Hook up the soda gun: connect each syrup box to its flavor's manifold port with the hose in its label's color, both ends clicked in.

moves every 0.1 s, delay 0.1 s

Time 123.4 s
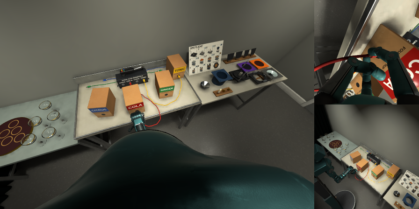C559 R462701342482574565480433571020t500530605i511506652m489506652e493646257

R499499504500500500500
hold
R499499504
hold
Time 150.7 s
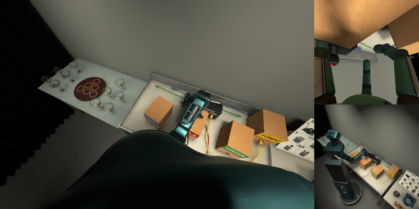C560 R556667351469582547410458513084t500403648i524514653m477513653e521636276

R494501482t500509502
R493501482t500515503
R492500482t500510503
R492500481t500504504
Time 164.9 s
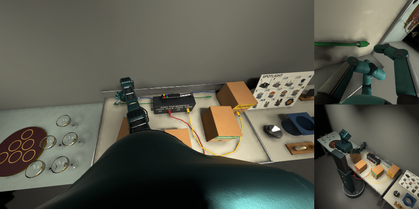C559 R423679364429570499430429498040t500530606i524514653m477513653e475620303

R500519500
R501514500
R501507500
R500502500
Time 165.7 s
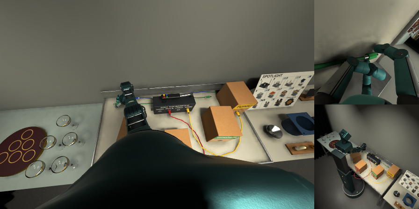C559 R421689364429571499429429499040t500530606i524514653m477513653e473616306

Ri485491496m515491496
Ri484491494m517490493
Ri484491493m517490491
Ri483490492m518490490
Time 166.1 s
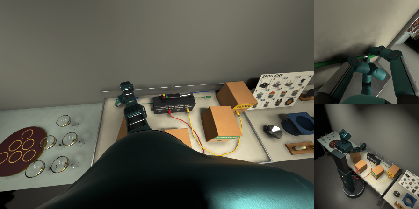C559 R421688365429571499429429498026t500530606i514508652m486508652e473616306

hold
hold
hold
hold
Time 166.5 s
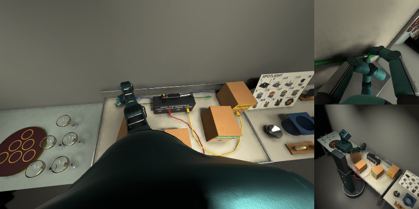C559 R421688365429570499430429498025t500530606i514508653m487508652e473616306

R500499499e500496500
R500492499e500489500
R500482500e500482500
R500475500e500480499
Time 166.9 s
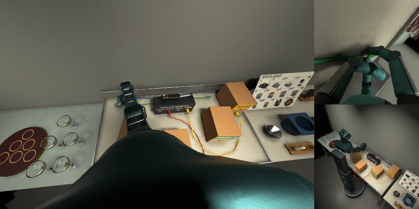C559 R422689364429571498429429499024t500530606i514508653m487508652e473615306

R501472500e501481498
R500477499e500480499
R500479500e500479500
R500479500e500479500
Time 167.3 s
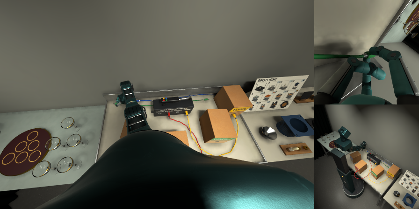C559 R421687364429571499429429499024t500530606i514508653m487508652e473617306

R500479500e500478500
R500481500e500477501
R500485500e499476503
R500492500e499484502
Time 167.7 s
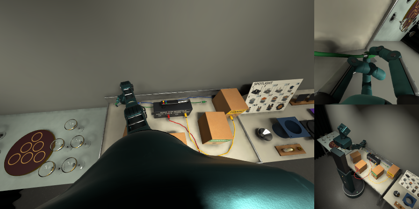C559 R421687364429571499429429499024t500530606i514508653m487508652e473617305

R500498500
hold
hold
hold
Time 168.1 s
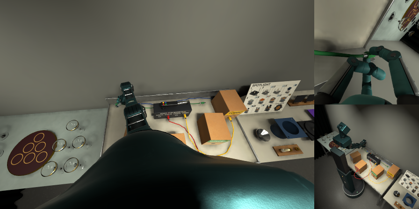C559 R422689364429571498429429499024t500530606i514508653m487508652e473616306

R499495499500500502500
R498488499500499505500
R497480499500499509500
R496472498499499513500
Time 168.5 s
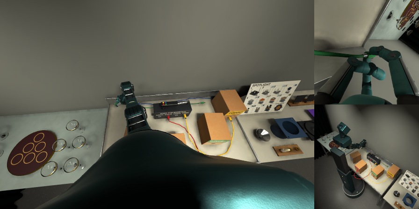C559 R421685364426567498433426498024t500530606i514508653m487508652e475619304

R494464497499499516500
R492457497499499518500
R492454496499499519500
R492452496499499520500
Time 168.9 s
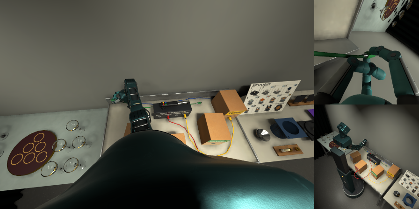C559 R418671363414550497450414498024t500530606i514508653m487508652e479623302

R492450496499499519500
R492448496499499519500
R493448496499499518500
R493448497499499517500
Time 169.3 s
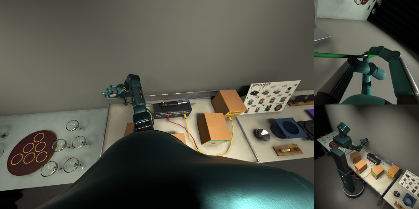C559 R414648361403524496476403499024t500530606i514508653m487508652e483625300

R493447497499500516500
R494447497499500516500
R494447496499500515500
R494446496500501514500
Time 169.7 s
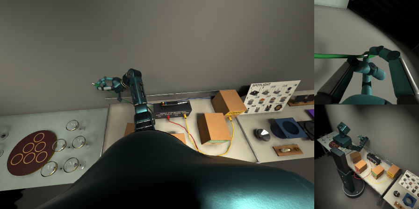C559 R411621359400497495503400500024t500530606i514508653m487508652e484624301

R495447495500501513500
R496447494499501513500
R497446494499501513500
R497446492500501512500
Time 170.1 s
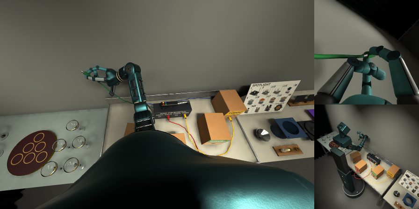C559 R409600358402481497519402500024t500530606i514508653m487508652e483623302

R499447490500501511500
R501448489500501511500
R503448486500502510500
R504449483500502510500
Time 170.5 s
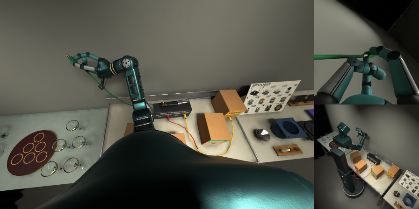C559 R409576354407464499536407500024t500530606i514508653m487508652e482621304

R507450480500502509500
R509452477500503508500
R511453475501503508500
R512455474501503508500
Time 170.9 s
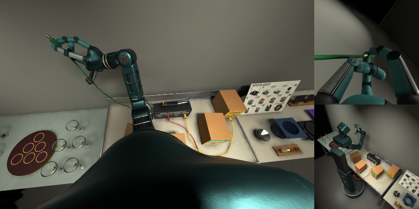C559 R411554345412453503547412498024t500530606i514508653m487508652e481619306

R512460476500503506500
R511467479500503505500
R508476485501502504500
R505485491
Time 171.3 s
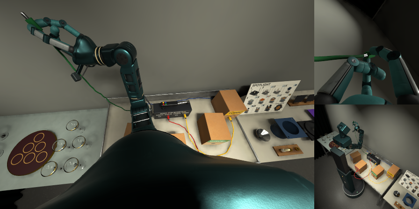C559 R417536335417445507555417495024t500530606i514508653m487508652e480616309

R502493496500500501500
hold
hold
R500500500
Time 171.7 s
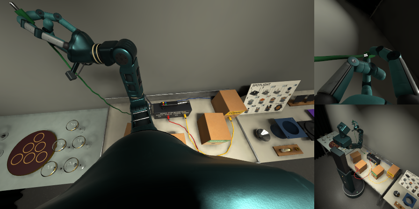C559 R418532332418443507557418494024t500530606i514508653m487508652e480614310

hold
hold
hold
B498500498
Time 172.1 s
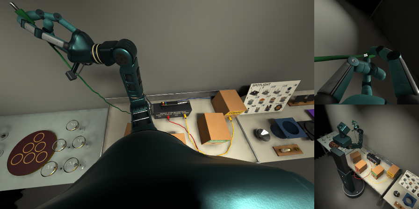C559 R418532332418443507557418495024t500530606i514508653m487508652e480614310

B488500487
B472501471
R503498495 B459502457
B454502452
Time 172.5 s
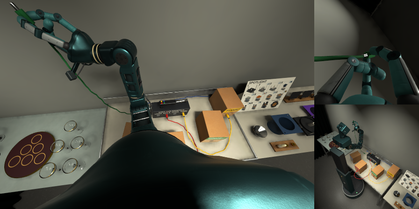C560 R418533332418443508556418495024t500530606i514508653m487508652e481614307

B457502457
B469501469
B486500486
R491505512
